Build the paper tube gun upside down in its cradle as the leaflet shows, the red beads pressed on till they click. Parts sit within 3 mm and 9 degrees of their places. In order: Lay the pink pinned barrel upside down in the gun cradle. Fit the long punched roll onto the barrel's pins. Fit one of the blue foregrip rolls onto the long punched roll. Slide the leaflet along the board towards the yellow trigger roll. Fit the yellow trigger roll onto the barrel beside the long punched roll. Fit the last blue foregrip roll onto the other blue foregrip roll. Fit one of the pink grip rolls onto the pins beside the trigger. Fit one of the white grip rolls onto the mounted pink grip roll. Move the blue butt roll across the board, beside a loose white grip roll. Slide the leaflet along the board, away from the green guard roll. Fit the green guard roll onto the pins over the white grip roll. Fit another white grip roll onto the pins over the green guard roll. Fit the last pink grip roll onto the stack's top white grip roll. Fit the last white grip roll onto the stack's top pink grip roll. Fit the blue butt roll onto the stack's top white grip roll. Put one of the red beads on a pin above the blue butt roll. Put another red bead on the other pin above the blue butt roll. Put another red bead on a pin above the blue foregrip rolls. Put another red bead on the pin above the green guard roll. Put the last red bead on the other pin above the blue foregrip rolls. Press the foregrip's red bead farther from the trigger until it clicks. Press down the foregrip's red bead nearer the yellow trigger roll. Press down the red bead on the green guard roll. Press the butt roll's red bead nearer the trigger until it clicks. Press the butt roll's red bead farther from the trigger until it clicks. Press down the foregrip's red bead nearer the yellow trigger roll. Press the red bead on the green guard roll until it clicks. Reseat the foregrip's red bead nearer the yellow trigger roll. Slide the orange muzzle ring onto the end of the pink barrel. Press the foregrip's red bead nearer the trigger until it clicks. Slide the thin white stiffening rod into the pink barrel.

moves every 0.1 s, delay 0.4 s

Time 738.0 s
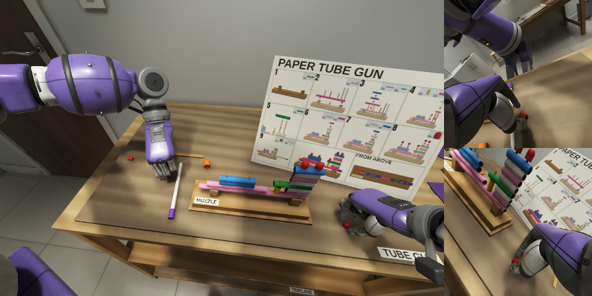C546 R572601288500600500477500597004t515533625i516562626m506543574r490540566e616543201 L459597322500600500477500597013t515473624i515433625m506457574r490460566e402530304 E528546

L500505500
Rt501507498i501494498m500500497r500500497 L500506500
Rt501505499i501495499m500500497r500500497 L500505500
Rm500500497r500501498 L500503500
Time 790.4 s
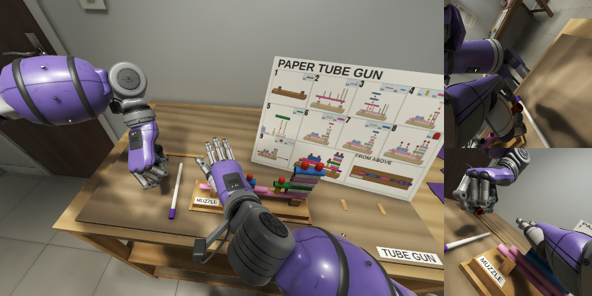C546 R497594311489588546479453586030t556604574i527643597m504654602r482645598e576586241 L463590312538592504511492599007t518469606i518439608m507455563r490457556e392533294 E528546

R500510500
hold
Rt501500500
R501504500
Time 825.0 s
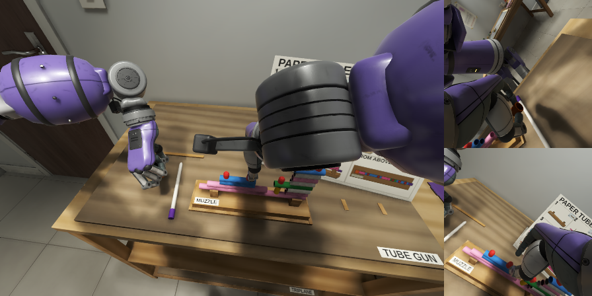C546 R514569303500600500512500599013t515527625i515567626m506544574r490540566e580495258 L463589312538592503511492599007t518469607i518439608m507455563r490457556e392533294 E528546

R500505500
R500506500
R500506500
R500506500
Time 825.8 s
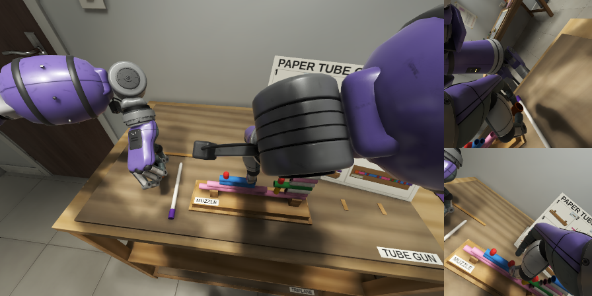C546 R514572304500600500511500599013t515527625i515567626m506544574r490540566e580497259 L463590312538592504511492599007t518469607i518439608m507455563r490457556e392533294 E528546

R500505500 Lt499495497
R500505500
R500504500
hold
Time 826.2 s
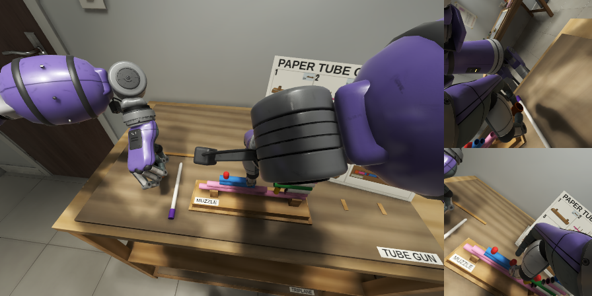C546 R514574304500600500511500599013t515527625i515567626m506544574r490540566e580498260 L463590312538592504511492599007t518469607i518439608m507455563r490457556e392533294 E528546

hold
hold
Rt500506500i500493500
hold
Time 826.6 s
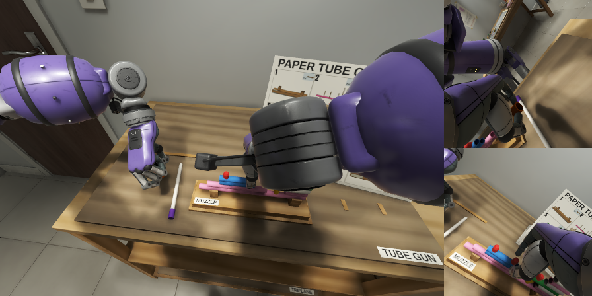C546 R514576304500600500511500599013t515527625i515567626m506544574r490540566e580500261 L463590312538592504511492599007t517469606i518439608m507455563r490457556e392533294 E528546

Rt500506500i501492500
Rt500506500i501493500
Rt500506500i501493500
Rt501504499i501495498
Rt501507497i502491496m500500498r500500498
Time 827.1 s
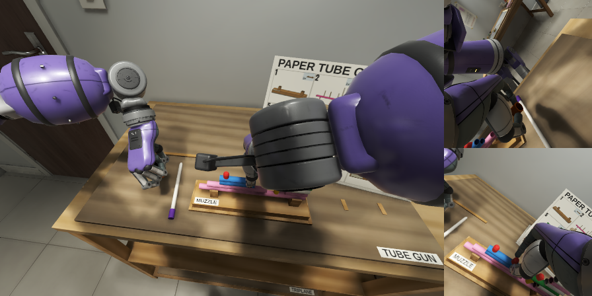C546 R514576304500600500511500599006t515532625i515562626m506544574r490540566e580500261 L463590312538592504511492599007t517469606i518439608m507455563r490457556e392533294 E528546

Rt501509496i502490495m500500497r500500497
Rt501511497i501490497m500500497r500500497
R500499500t501511497m500500497r500500497
R500497500m500500497r500500497
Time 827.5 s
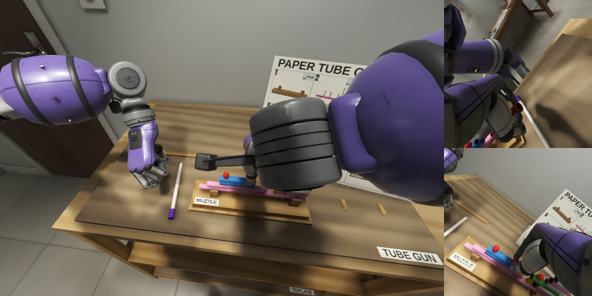C546 R514576304500600500511500599002t515534625i516558627m506544574r490540566e580500261 L463590312538592504511492599007t517469606i518439608m507455563r490457556e392533294 E528546

R500496500
R500497500m500500497r500501497
hold
Rm500500497r500501497
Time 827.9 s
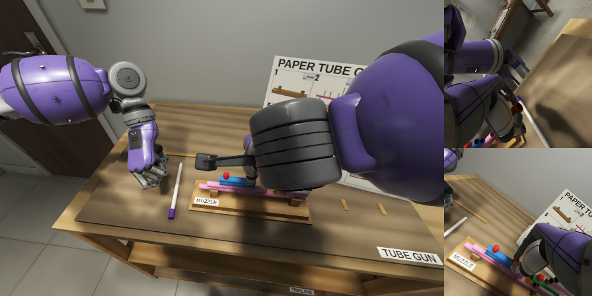C546 R514576304500600500511500599001t515535625i516557626m506544571r490540562e580500261 L463590312538592504511492599007t517469606i518439608m507455563r490457556e392533294 E528546

hold
Rt502510497m500500497r500501498
R500499500
R500498501
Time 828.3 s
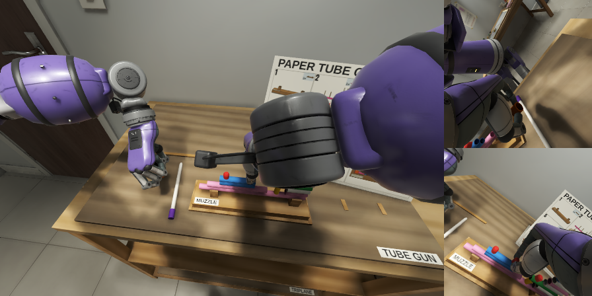C546 R514575304500600500511500599001t515535625i516557626m506544567r490541558e580499261 L463590312538592504511492599007t517469606i518439608m507455563r490457556e392533294 E528546

R500497501
R500497501
hold
R500500500
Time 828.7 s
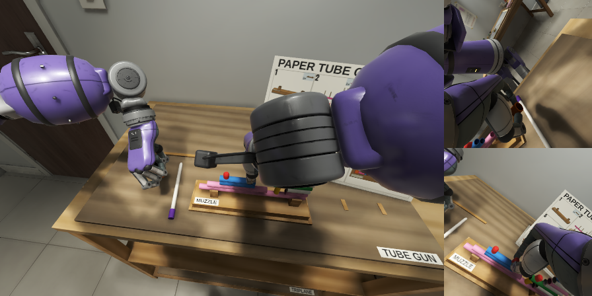C546 R514575304500600500511500599001t515535625i516557626m507544564r490542556e580499261 L463590312538592504511492599007t517469606i518439608m507455563r490457556e392533294 E528546

R500502500
R500503500
R500503500
R500502500
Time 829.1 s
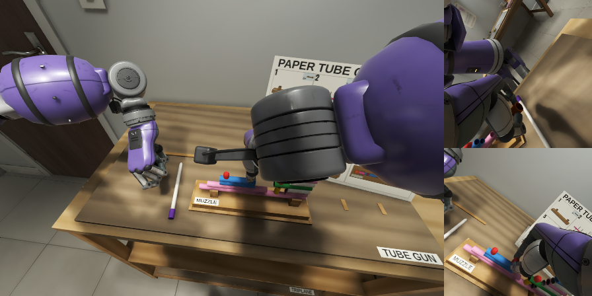C546 R514574304500600500511500599001t515535625i516557626m507544564r490542556e580499260 L463590312538592504511492599007t517469606i518439608m507455563r490457556e392533294 E528546

R500502500
R500502500
R500502500
R500502500
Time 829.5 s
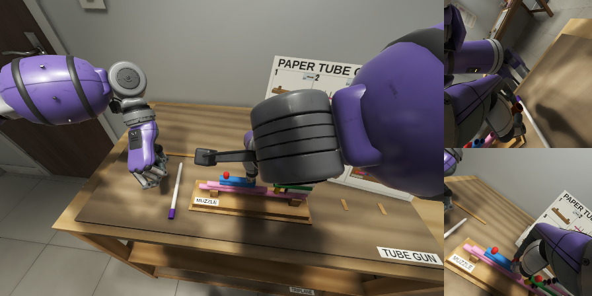C546 R514575304500600500511500599001t515535625i516557626m507544564r490542556e580499261 L463590312538592504511492599007t517469606i518439608m507455563r490457556e392533294 E528546

hold
hold
hold
R500501500 Lt501496498
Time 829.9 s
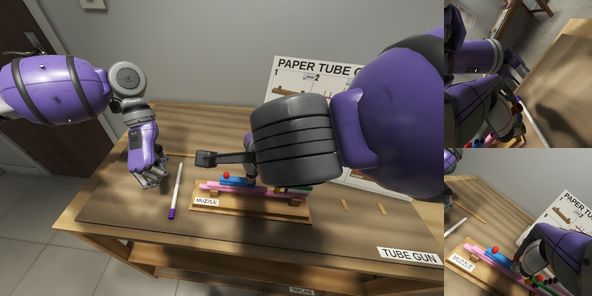C546 R514575304500600500511500599001t515535625i516557626m507544564r490542556e580500261 L463590312538592504511492599007t517469606i518439608m507455563r490457556e392533294 E528546

hold
R500501499
hold
hold
hold
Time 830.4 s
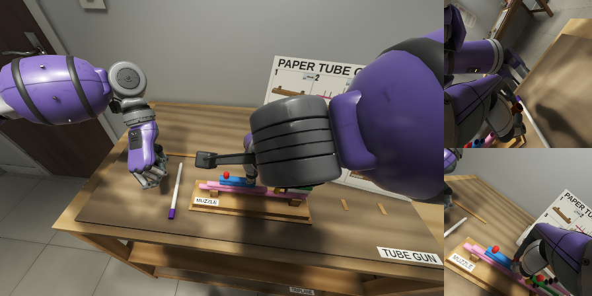C546 R514576304500600500511500599001t515535625i516557626m507544564r490542556e580500261 L463590312538592504511492599007t517469606i518439608m507455563r490457556e392533294 E528546

hold
Rt501505499i501495499
Rt499500500i500499500
Rt500499500i500501500
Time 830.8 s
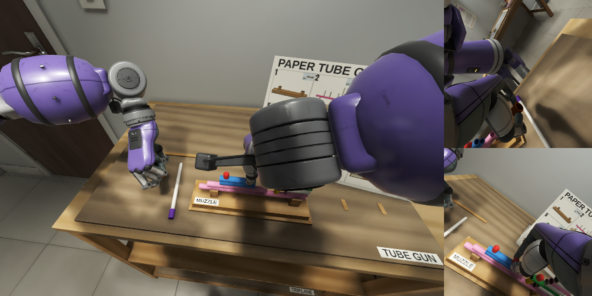C546 R514576304500600500511500599001t515535625i516557626m507544564r490542556e580500261 L463590312538592504511492599007t518469607i518439608m507455563r490457556e392533294 E528546

Rt500499500i500501500
Rt501498500i500502500
Rt500497500i499503500
Rt500493500i499509499m500500502r500499504
Rt500495500i499507499m500499507r500499505
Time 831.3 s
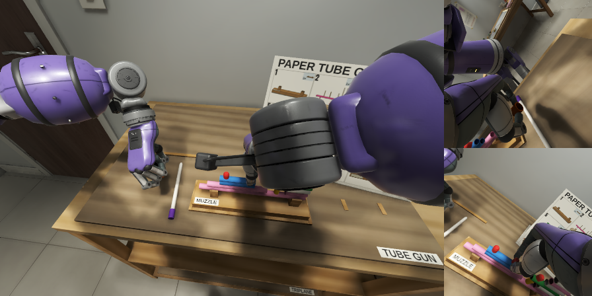C546 R514576304500600500511500599003t515533625i516558627m507544564r490542556e580500261 L463590312538592504511492599007t518469607i518439608m507455563r490457556e392533294 E528546

Rt500498499r500499506
Rm500500503r500499506
Rm500500502r500499505
Rm500500502
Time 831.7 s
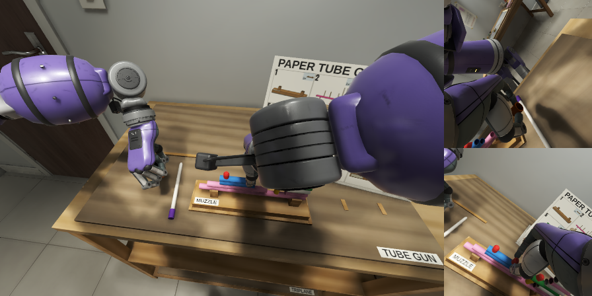C546 R514576304500600500511500599009t515529625i515562626m507544564r490542557e580500261 L463590312538592504511492599007t518469607i518439608m507455563r490457556e392533294 E528546

R500494501501500500500e498494498
R499484502504499500500i500499500m500500502e500488494
R498476503509498501500m500500502e503487491
R498476505515496502500
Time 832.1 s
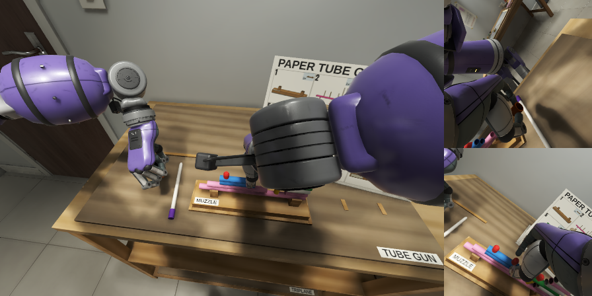C546 R514576304500600500511500599013t515528624i515567626m507543570r490540565e580500261 L463590312538592504511492599007t518469607i518439608m507455563r490457556e392533294 E528546

R498481506519494502500m499501502
R497485507521494503500
R497492506520494503500
R498499505517495503500
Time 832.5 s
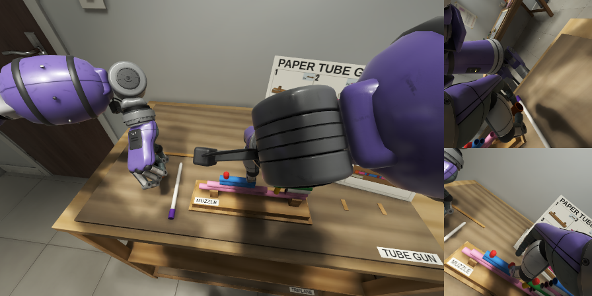C546 R514571305499600506510494599012t515528624i515567626m507543573r490540566e580497259 L463590312538592503511492599007t518469607i518439608m507455563r490457556e392533294 E528546

R498507503513496503500e505518505
R499514502509497502500e504518506
R500514500506498501500e500517506
R500509500
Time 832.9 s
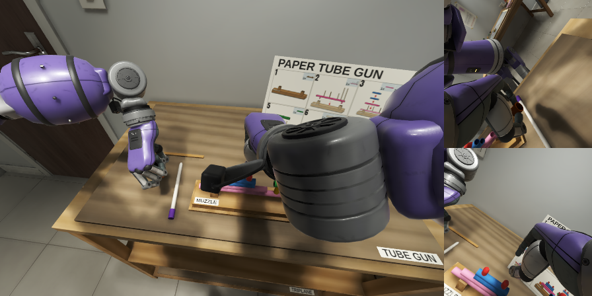C546 R512564308494594533503467594013t515528624i515566626m506544574r490540566e584498257 L463590312538592504511492599007t518469607i518439608m507455563r490457556e392533294 E528546

R500502500
hold
hold
Rt504501501i500503500m500500501
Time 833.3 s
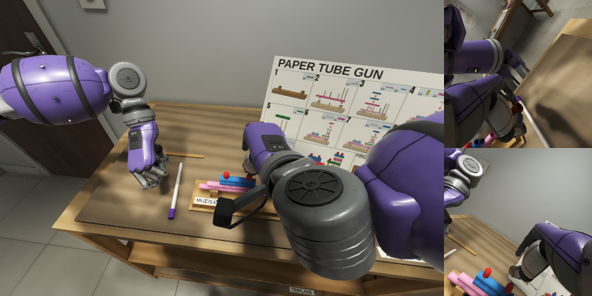C546 R512568310490588546500454589013t515528624i515566626m506544574r490540566e586506259 L463590312538592503511492599007t518469607i518439608m507455563r490457556e392533294 E528546

Rt528514497i499519501m499502517r500499507
Rt546533485i504550491m498527544r498508533
Rt544550469i507563478m498579543r495549553
Rt518556458i510551473m499598512r492593530
Rt493546463i508522485m500577480r494589497
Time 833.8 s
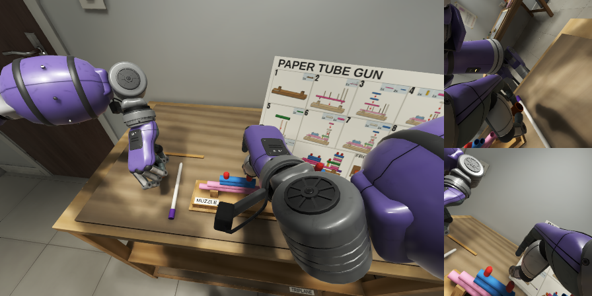C546 R512569310489588546500453588013t516528624i515567626m506544575r490540566e586507260 L463590312538592504511492599007t518469607i518439608m507455563r490457556e392533294 E528546

Rt491524479i505509492r499550480
Rt493509492i502505495m501511489
Rt494503500r500507493
R500506500r499505495
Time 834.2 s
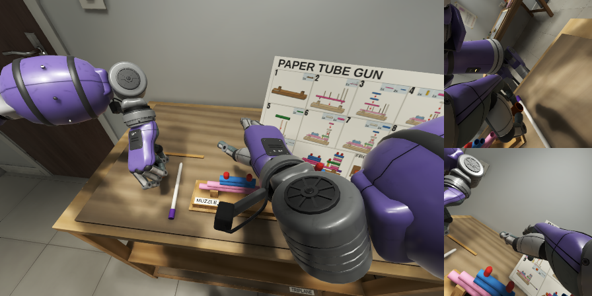C546 R512569310489588546500453588033t570578595i522633607m504618625r484590622e586507260 L463590312538592504511492599007t518469607i518439608m507455563r490457556e392533294 E528546

R500517499
R500528499e497521509
R500537499t501500500e496528511
R500539499e497531509 Le500501500
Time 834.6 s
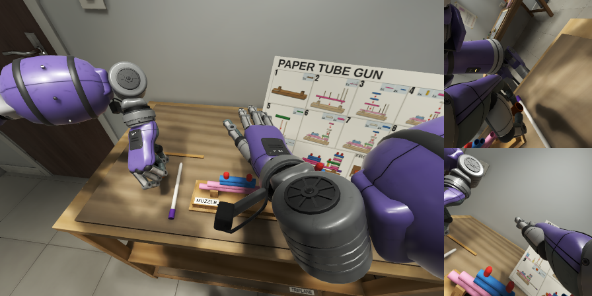C546 R512569310489588546500453588030t559603574i527643598m505653602r483641601e586507260 L463590312538592504511492599007t518469607i518439608m507455563r490457556e392533294 E528546

R500536499e502538505
R500529500500499500500t499501500e504538500
R500522500e503527499
R500514500t500500499e501513500
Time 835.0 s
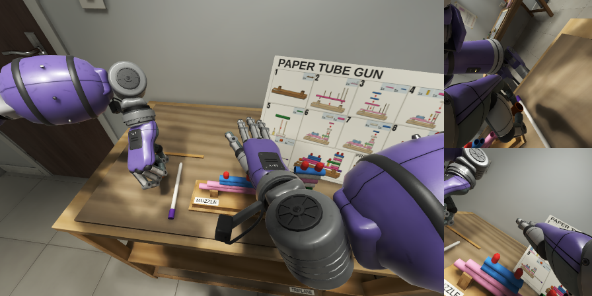C546 R512578310489588546500453588030t556604575i527643597m505653602r482645598e585514263 L463590312538592504511492599007t518469607i518439608m507455563r490457556e392533294 E528546

Rt499500500e498504501
hold
hold
hold
